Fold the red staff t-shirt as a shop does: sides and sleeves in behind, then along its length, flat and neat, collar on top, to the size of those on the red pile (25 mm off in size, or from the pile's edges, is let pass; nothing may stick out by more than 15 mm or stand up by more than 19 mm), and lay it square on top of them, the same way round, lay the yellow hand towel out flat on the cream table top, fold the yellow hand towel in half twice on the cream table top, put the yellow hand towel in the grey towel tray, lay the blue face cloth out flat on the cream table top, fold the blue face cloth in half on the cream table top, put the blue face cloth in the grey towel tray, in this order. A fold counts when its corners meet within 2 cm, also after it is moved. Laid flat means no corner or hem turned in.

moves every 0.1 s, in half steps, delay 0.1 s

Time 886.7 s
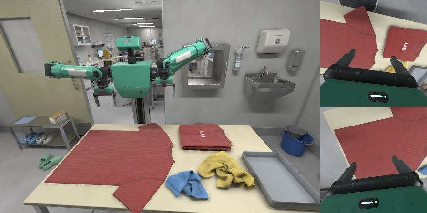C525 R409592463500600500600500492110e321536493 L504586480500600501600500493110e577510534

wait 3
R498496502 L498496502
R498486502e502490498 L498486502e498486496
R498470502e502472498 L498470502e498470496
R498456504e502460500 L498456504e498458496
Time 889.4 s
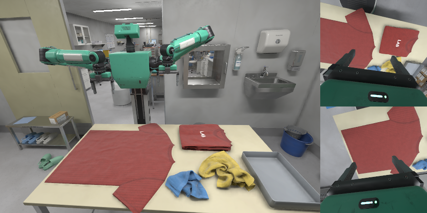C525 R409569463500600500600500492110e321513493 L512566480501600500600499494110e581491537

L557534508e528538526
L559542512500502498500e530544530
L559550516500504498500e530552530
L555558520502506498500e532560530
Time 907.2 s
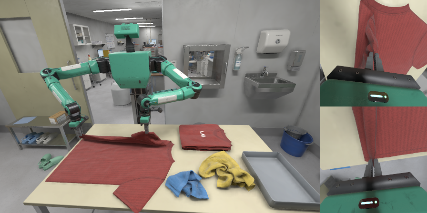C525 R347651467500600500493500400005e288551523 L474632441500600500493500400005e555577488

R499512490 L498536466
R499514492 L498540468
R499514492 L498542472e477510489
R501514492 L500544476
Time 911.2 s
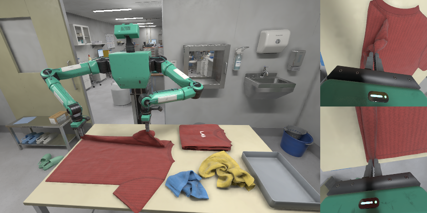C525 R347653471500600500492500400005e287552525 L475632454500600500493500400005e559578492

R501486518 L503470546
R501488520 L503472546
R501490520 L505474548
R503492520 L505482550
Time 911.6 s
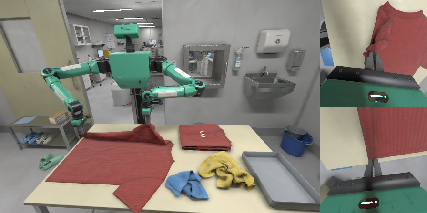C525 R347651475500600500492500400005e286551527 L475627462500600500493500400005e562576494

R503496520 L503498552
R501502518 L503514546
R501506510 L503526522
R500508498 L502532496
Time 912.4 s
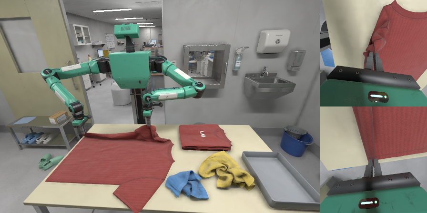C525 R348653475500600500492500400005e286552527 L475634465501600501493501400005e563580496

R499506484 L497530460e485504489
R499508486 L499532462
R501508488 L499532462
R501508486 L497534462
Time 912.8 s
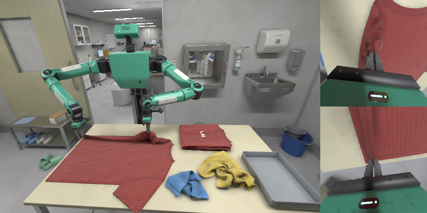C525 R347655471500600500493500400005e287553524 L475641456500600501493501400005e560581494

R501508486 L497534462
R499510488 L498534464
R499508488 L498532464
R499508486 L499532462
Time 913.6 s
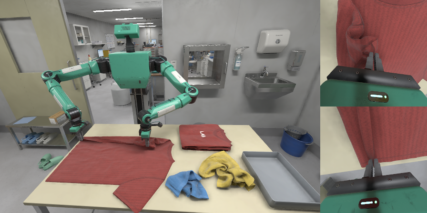C525 R347660464500600500492500400005e291556519 L473657437500600501493501400005e549587489

R501504492 L498516472
R499502492 L500510476
R500502496 L499506484
L499504492
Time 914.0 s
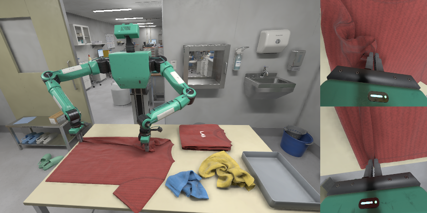C525 R347661462500600500492500400006e292555518 L473660432500600501493501400005e546588488

L502500498498500500500
hold
hold
hold
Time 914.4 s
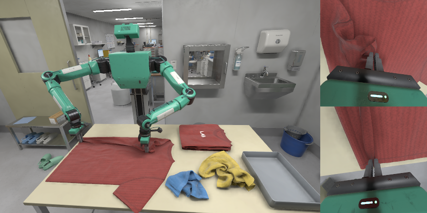C525 R347661462500600500492500400006e292556518 L473660431500600500493500400005e545588487

L500494504
R502496502 L500488506
R502492506 L503476512
R501488508 L503466516
R501486510 L503458522
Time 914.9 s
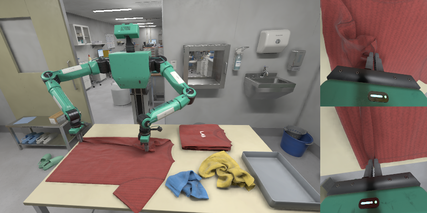C525 R347660463500600500492500400005e291555518 L473657433500600500493500400005e547586488

R503486512 L502452526e518478499
R503486512 L504450526
R503486512 L502450526
R503484514 L504452528
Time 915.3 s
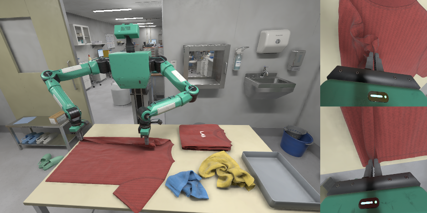C525 R347658465500600500493500400005e290554520 L473646438500600500493500400005e552582488

R501484514 L504452530
R501484514 L502454532
R501484514 L502454532
R503484514 L502454532
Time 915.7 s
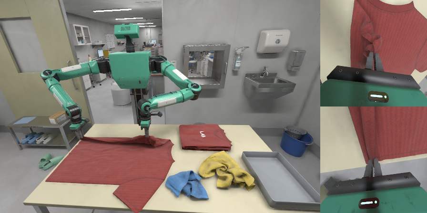C525 R347655467500600500492500400005e289553522 L474638443500600500493500400005e555579489

R503484514 L504454532
R501484516 L504454534
R501482516 L502456534
R501482516 L502456536
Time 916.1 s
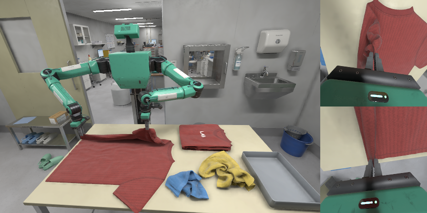C525 R347652470500600500492500400005e287552524 L474628450500600500493500400005e558576490

R503484516 L505458538
R501488518 L505466542
R501490520 L503474548
R503494520 L503492550
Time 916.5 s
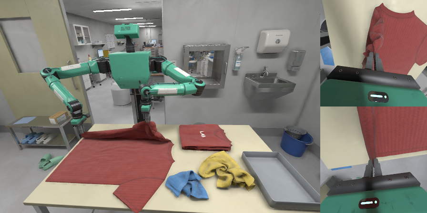C525 R348649474500600500492500400005e285550528 L475619459500600500493500400005e562573492

R503500520 L505512550500500502495
R501506520 L505526546e515506517
R501510518 L505532544
R503510516 L503534542
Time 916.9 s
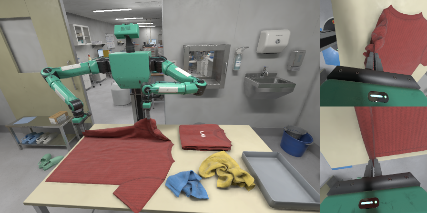C525 R348649478500600500492500400005e284551530 L476622470500600500493500400003e565575496

R503510516e502500496 L503536542
R501510514 L505538540
R501510514 L505536538
R503510514 L504532534
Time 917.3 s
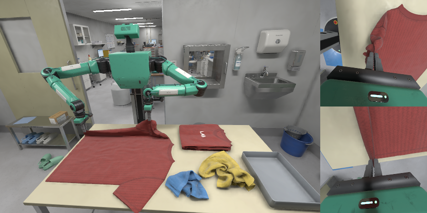C525 R348652480500600500493500400005e284551530 L476629477500600500493500400003e567578499

R503508510 L502530530
R500504506 L501520518
R500502504 L503512510
L502504506
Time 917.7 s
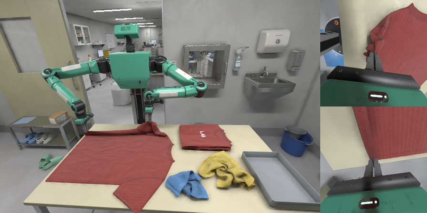C525 R348654482500600500492500400005e284552530 L477635483500600500493500400003e568581502

hold
hold
hold
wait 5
L500496500
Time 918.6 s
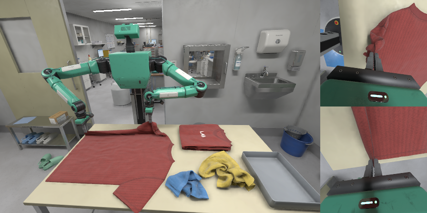C525 R348654483500600500493500400005e284552530 L477636484500600500493500400003e568581502

R500496500 L500490496
R500494496 L499482488
R500492494 L499476480500502498500
R499490492 L496472472
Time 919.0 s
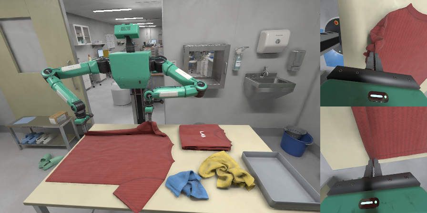C525 R348653482500600500492500400005e284552530 L477634482500600500493500400003e568580501

R499490490 L496470468
R499492488 L498472464
R499492486 L497478460
R499494484 L495482456
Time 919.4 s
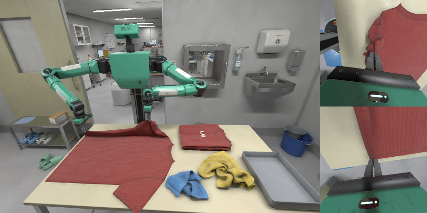C525 R348652479500600500493500400005e285551529 L476628474500600500492500400003e565578498

R499496484 L495490456
R499500486 L497502456
R499502488 L499512460
R501504490 L500522464
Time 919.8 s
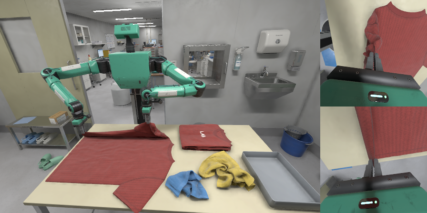C525 R347652475500600500493500400005e285551527 L475627464501600500492500400003e562577494

R501506492 L498530466
R501508492 L498534468
R499508492 L500536472
R499508492 L498536472
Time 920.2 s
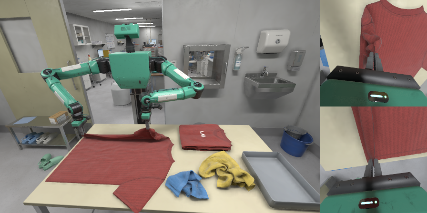C525 R347654473500600500492500400005e287552525 L474635455501600500492500400003e559580493

R499508492 L498536472
R499506492 L500534472
R501506492 L500532470
R501508492 L498530468
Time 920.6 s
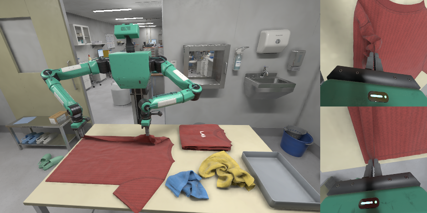C525 R347655471500600500492500400005e287553524 L474642449501600500492500400003e556582492

R499508492 L498530466e479504487
R499506492 L498530466
R501506492 L498530466
R501506492 L500530468
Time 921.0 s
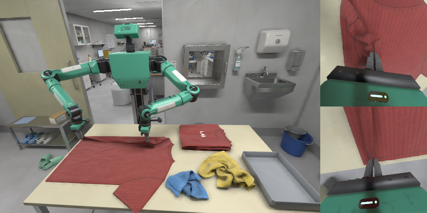C525 R347658469500600500492500400005e289554522 L473650441501600500492500400003e552583490

R499506490 L500528466
R499508490 L500528466
R499508490 L498526466
R499506490 L498522468
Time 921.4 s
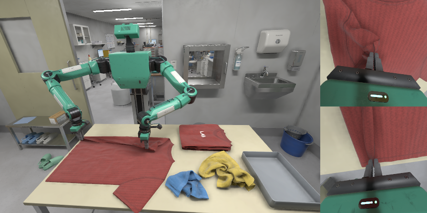C525 R347660466500600500493500400005e290555520 L473656433500600500492500400003e547586488

R501504492 L498516472
R502502496 L501510480
R502502498 L499504490
R500500500 L500500496
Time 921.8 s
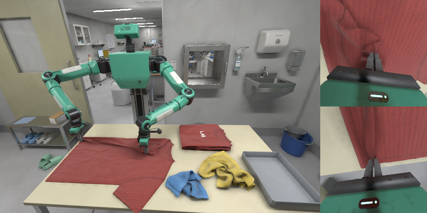C525 R347661464500600500492500400006e291556519 L472660427500600500492500400003e542587486

hold
hold
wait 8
R502498498500500500505e507494487 L502498498500500500510
R501498492500500500515e509496485 L502498494500500500517
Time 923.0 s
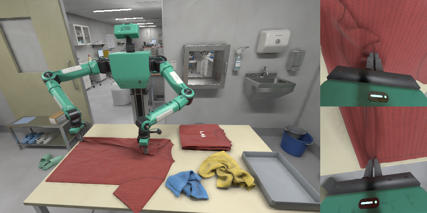C525 R347661464500600500492500400009e291555518 L472660427500600500492500400003e542587485

R501498490 L499498490
R501498492500500500510 L499498490500498500510
R501498492 L499498492
R499498492500500502510 L499498492500500500510
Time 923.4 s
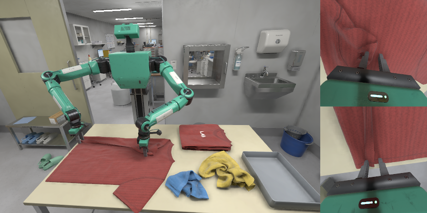C525 R347661461500600500492500400031e292555517 L472660425501600500493500400030e541587484

R501498492 L499498492
R501496492500500500510 L501498492498500502510
R501498492 L501498492
R501498492 L502498494500500500500
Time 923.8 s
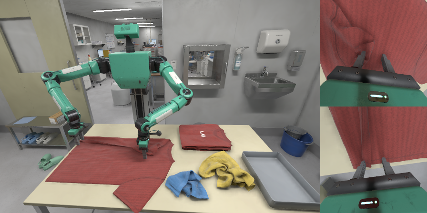C525 R347661460500600501492501400051e293556516 L472660423500600500493500400050e540587484

L500498496
R500498500
hold
hold
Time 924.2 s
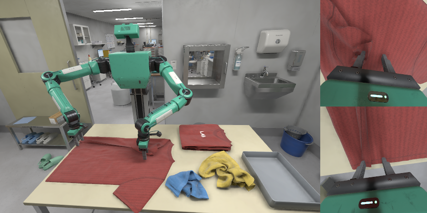C525 R347661458500600501492500400051e293556515 L472660421500600500493500400050e539587484

R502500500 L502502502
R502502496498500500500 L502506498
R503502490 L499506490
R501502486 L499504484
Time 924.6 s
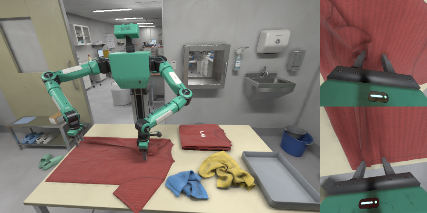C525 R347662457500600500492500400051e294556515 L472661421500600500493500400050e538587484

R501502484 L499502480
R501502484 L499500480
R499500484 L499498478
R499500484 L499500478
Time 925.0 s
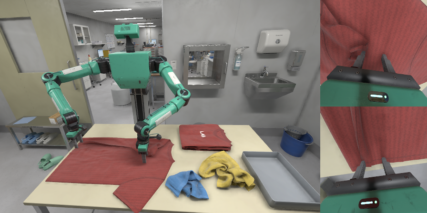C525 R347662453500600500492500400051e295557513 L471662416500600500493500400050e535587482

R501498482 L499500478
R499498482 L501498478
R499498482 L500496476
R499500482 L501498478
